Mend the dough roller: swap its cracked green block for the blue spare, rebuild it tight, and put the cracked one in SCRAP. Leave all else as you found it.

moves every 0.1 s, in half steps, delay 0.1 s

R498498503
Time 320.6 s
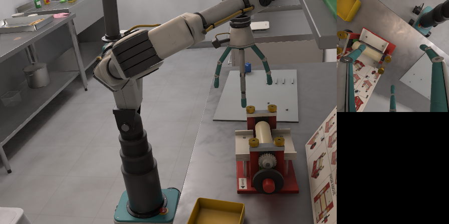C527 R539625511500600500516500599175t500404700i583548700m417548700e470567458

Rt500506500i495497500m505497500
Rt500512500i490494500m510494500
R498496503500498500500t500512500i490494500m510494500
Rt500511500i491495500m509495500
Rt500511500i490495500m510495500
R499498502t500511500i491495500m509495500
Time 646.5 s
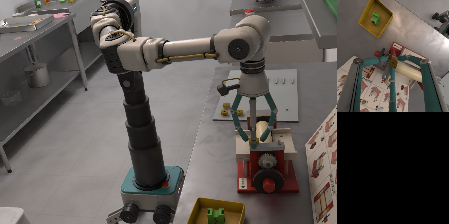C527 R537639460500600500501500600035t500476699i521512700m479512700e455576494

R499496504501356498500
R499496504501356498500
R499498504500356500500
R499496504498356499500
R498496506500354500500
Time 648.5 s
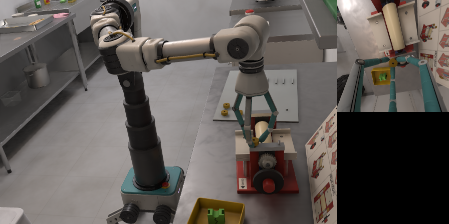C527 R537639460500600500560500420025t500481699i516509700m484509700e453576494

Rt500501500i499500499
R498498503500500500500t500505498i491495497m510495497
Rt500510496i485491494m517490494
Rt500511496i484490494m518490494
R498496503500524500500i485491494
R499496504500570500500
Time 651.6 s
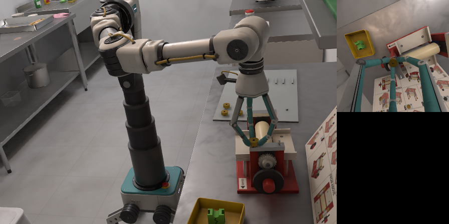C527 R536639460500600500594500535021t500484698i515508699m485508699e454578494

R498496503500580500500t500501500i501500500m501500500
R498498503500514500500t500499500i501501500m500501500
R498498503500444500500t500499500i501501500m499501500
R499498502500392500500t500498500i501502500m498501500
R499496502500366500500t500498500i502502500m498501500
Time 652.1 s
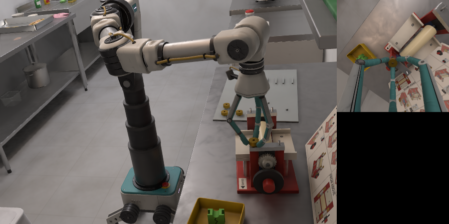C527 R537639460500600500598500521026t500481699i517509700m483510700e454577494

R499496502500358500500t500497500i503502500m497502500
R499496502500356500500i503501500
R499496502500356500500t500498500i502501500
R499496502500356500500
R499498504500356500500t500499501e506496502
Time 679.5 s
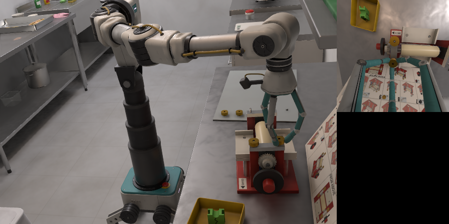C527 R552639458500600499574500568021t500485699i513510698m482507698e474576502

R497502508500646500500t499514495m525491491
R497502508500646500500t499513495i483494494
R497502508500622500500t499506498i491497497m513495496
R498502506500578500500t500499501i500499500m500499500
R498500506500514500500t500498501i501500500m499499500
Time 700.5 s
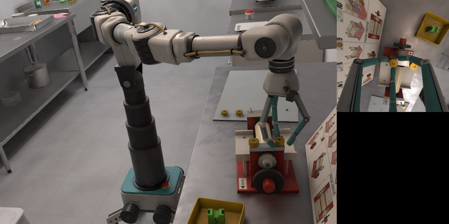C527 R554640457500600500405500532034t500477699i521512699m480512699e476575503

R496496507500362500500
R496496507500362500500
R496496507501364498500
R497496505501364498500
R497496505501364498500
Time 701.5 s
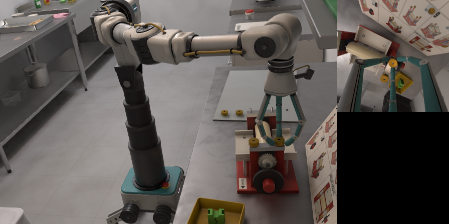C527 R553639458500600500480500402027t500480699i517510699m483510699e475575502

Rt500505500i497498500
Rt500502499i497498499m504498499
R497498505t500507497i491494496m511494496
Rm511494497
Rt500509497i489493496m511494496
R497496505498524499500t500511497i486492495m514493496
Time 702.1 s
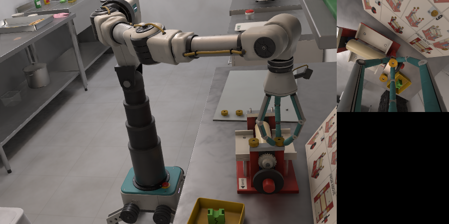C527 R553640458500600500483500401022t500483699i515509699m484509699e475575502

R499496504498566499500
R499496504500606500500t500510497
R501496503500628500500i486492495m513492495
R501496503500636500500
R499496502498638499500t500511497i485491495m514491495
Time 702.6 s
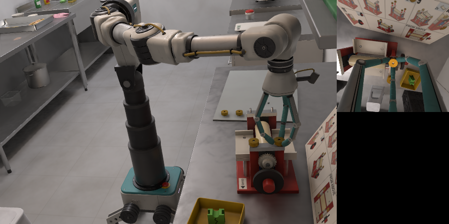C527 R553640458500600500439500421022t500484699i515509699m485509699e475575502

R498496503498638499500t500512496i483489494m517490494
R499496502498638499500t500514495i481488492m519489492
R499498502500638500500t500515495i480488492m520489492
R499498502500638500500
R498496503500638500500
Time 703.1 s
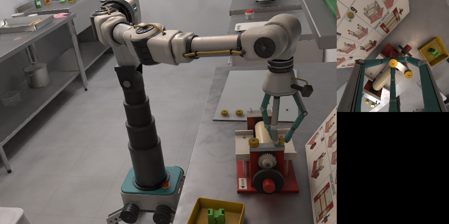C527 R553640457500600500402500518021t500485698i515509699m485509699e476576503

R496496502499638502500
R496496502499640502500
R496496502499640502500t500511497i483489494m516490494
R496496502498638499500t500508498i486491495m512491496
R496498502498638499500i485491494
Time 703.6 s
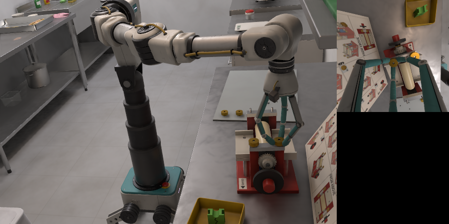C527 R553640457499600500463499593021t500484699i516509699m486510699e476576503

R494498501498638499500
R495498504500638500500t500511496i482490493m514490494e508494503
R495498504499638502500t500513496i480489492m516489494
R495496504499640502500t501514495i478488491m518488492
R495498504499640502500t501511496i481490492m515489494
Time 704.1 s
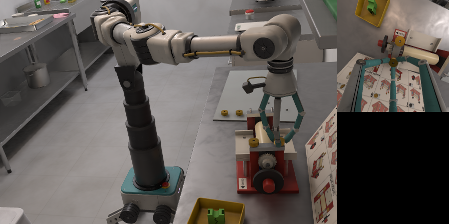C527 R553640457500600500549500587021t500484699i516508699m486509699e475575502

R497498505500638500500t501510497i483491493m512491495
R497498505498638499500t501509497i484492494m511491496
R497496505498638499500t501509497
R497496505500614500500t501509497
R497496505500572500500
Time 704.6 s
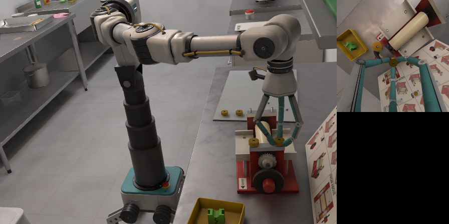C527 R553640457500600500600500506022t500483699i516508699m486509699e475575502

R497498505500534500500t501511497i482494494
Rt501513496i479493493m512489495
Rt501514496i477492492m514487494
Rt501515495i475492491m515486493
Rt501511497i481494494m511490495
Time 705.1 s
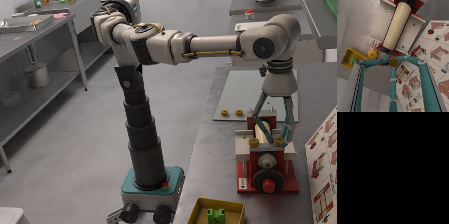C527 R553640457500600500597500474021t500483699i517507699m487509699e475575502

Rt500504499i494498498m504497499
R497494505500498500500t500499500i501500500m500501500
R497480505t500499500m499501500
R496464509500492500500t500498500i501501500m498501500
R489452524500466500500t500498500i502501500m498501500
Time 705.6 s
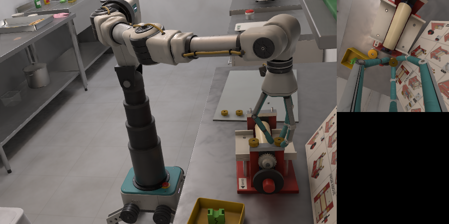C527 R553639457500600500597500475025t500482699i519507699m485511699e475574502

R477452545500434500500t500497500m497501500
R464460572500408500500t500497500i502502500m496501500
R455468597500392500500t500497500i501503500
R450478618500388500500i500503500m498500500
R451486628500386500500
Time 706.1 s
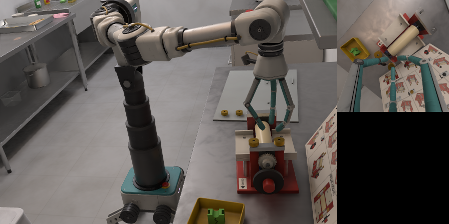C527 R548631467500600500598500521033t500478699i521510699m481512699e465574498

R453494635502388501500
R458498635503388502500
R461504638503390502500
R467508636502390501500
R473514638502390501500m499500500
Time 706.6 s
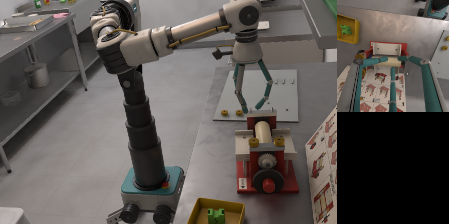C527 R539630494500600499552501586034t500477699i521512699m480512699e452576494

R478516637502390501500
R485520639502388501500e517504504
R490524638502388501500e523504506
R497530638502388501500
R503536636502386501500
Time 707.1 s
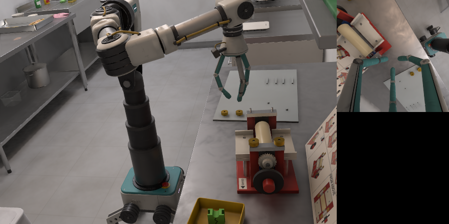C527 R535634522500600499473501596035t500477699i521512699m479512699e453577494

R511544632502386501500
R517548629502386501500
R521556624502386501500
R524564619500386500500e574524533
R528578610500386500500e574530537
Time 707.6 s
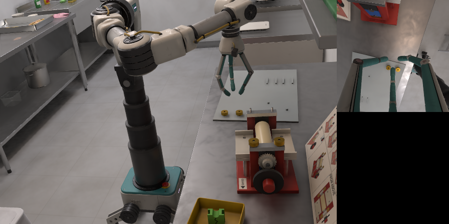C527 R538645552500600500407500538035t500477699i521512699m479512699e470582500

R528588598500390500500e568536538
R524596579502400501500e553540533
R519596558503414499500
R511582534501436498500
R505562518501456498500
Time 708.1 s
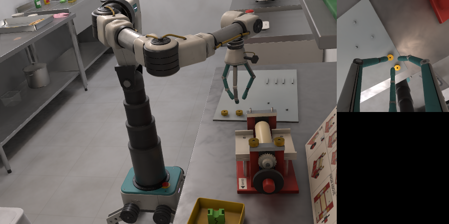C527 R543662569499600500404499471035t500477699i521512699m479512699e481588507

R502536508
hold
hold
hold
hold
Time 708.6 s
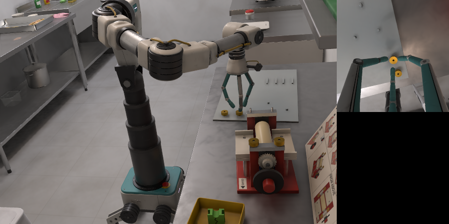C527 R544671571500600500412500453035t500477699i521512699m479512699e483592508

hold
hold
R499498502
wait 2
R499510502
R499522502
R498528503
R498526503t500501500i498499500m502499500
R499516502t500503500i496498500m504498500
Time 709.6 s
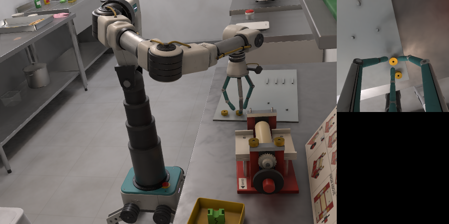C527 R544674571500600500412500453035t500477699i521512699m479512699e483593508

R499508502498498499500
Rt500503500i496498500m504498500
Rt500503500i496498500m500501500
Rt500503501i500501500
Rt500503501i501501500m499501500
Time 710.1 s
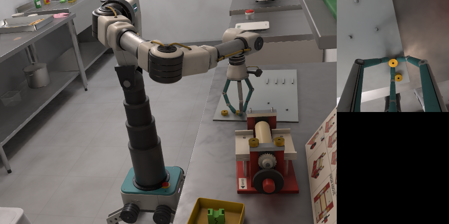C527 R544676571500600499412500452026t500481699i516509700m483510699e483594508

Rt500504500
Rt500506500
R497488501500496500500t500503499i497498499m503498499
R498470499500490500500t500508497i488492496m511493496
R499446487500472500500t500513494i480488492m519489493
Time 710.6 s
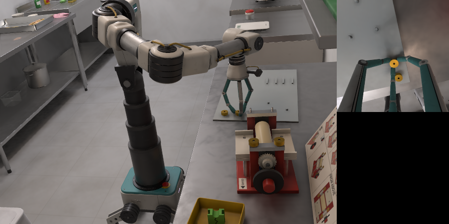C527 R544676571500600500413500451024t500486699i517511700m482510699e482593508

R498424467500446500500t500512495m517491494
R498410441500424500500t500510497i483490494m514493496
R497404421500410500500t500511497i481489493m516492495
R497406407500406500500t500513496i479487492m518491494
R497410400499404502500t500514495i478487491m519491493
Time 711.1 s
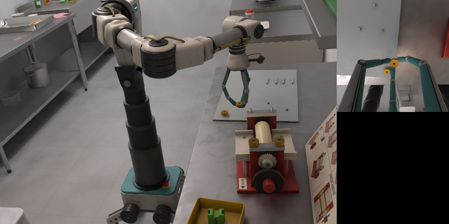C527 R544660560501600500442500418021t500487699i516510699m484509699e475585503

R497414397499404502500
R497418392499402502500
R497422390500402500500
R498424388500400500500e453470481
R497430385500396500500t500513495m520492493e460472485
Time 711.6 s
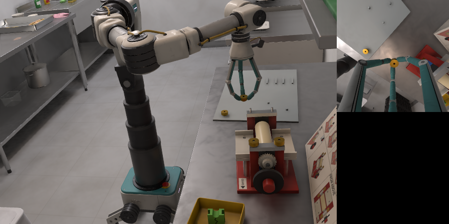C527 R544644540500600500502500400021t500488698i516510699m484509699e466580498

R497436382499392502500e463474487
R497448385499390502500
R496464394499390502500
R497486414498400499500
R497506443498418499500
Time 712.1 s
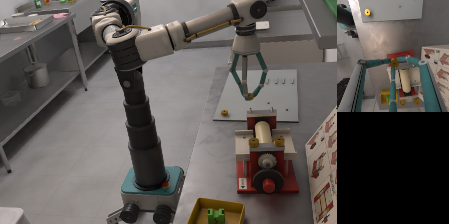C527 R544633515500600500571501429021t500488698i517510699m485510699e459575496

R498516470498444499500
Rt500509497i481489493m517493494
Rt500507498i484491494m513495495
Rm513495496
Ri483491494
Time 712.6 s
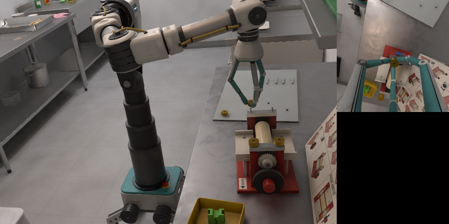C527 R544634507500600500592500461021t500487698i517510699m485510699e457576495

hold
R498498503
R495502504
R491506506
R491512506
R492512504i482491494
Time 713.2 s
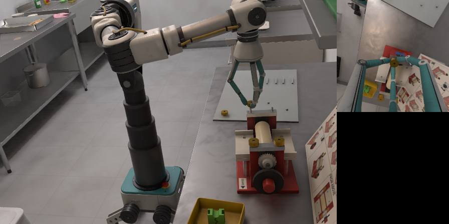C527 R543635507500600500592500461021t500487698i517509699m484510699e456576495

R496510502
hold
hold
hold
Rt501507498i481491493
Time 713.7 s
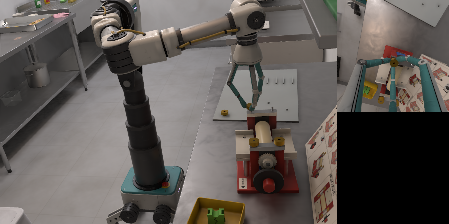C527 R543637507500600500592500461021t500487698i517510699m484510699e455577495

hold
R499500504
R499506504
R499508504500524500500
R498506503500568500500
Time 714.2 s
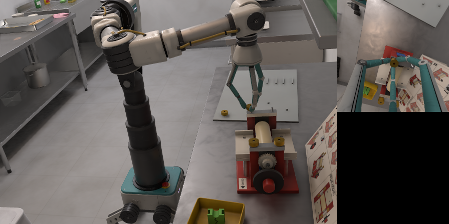C527 R543638507500600500592500461021t500487699i517510699m484510699e455577495

R499500504500610500500
R499500504500634500500t501510497i479491492m515494495
R501500503500642500500t501508498i480493493m512495496e500500500
R499500502500644500500i479492493m513495496
R499500502500644500500t501511497i477491492m515494495
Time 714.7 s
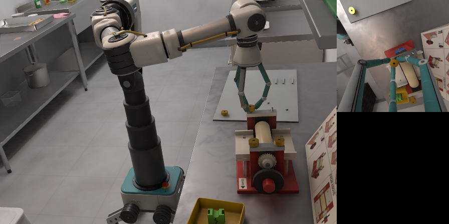C527 R543639508500600500535500406021t500486699i517509699m485509698e456578495

R499500502500644500500t501513495i476490490m517493494
R497500501498644499500t501514495i475490490m518492494
R497500501498644499500t501514495i476491491m517492494e498496499
R496500499500646500500t501513495
R496500499500646500500
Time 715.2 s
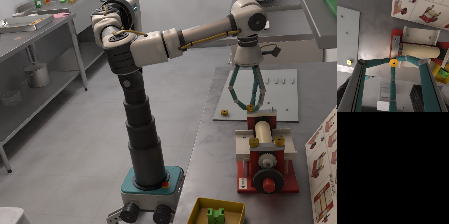C527 R544639508501600500437500422021t500486699i517508699m486509698e456578495

R496500499500646500500
R496500499499644502500
R493500500500644500500t501514496i475493491m516493495
R493500500500644500500t501514496i475492491
R492500502500644500500t501514496
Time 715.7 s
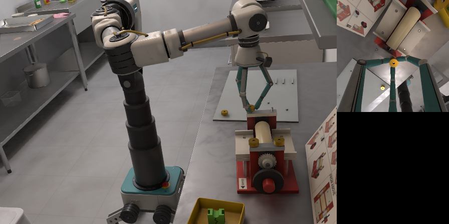C527 R544639507501600500401501516021t500485699i517508699m485508698e456578495

R492500502500644500500t501515495i474491490e500500500
R493500503500646500500t501515495
R493500503500646500500t501515495i475491490
R492500504500644500500t501515495i476491491
R494500506502644501500t501514495
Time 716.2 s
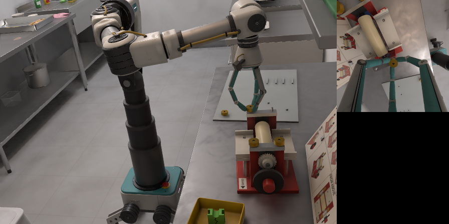C527 R544639507501600500464501593021t500485699i515509698m484507698e456578495

R494500506502644501500t501514495i477490491m518495494e498496499
R494500506502644501500t501514496e500500500
R496500507500644500500t501514496e498496499
R496500507500644500500t501513496i478489492m519495494
R497500508500620500500t501507498i489494496m510497497
